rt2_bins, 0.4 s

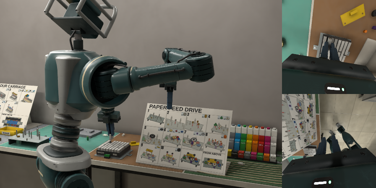R 377 -129 1115, -2 0 -100, -56 -83 1, 19. L 328 322 891, 18 11 -98, 64 -77 4, 8. Base. Camera -477 -1322 1408, 51 85 -17, 86 -51 1

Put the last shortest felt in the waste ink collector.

0 128 128 128 128 128 128 211 127 128 125 128 128 127 255 128 128 128
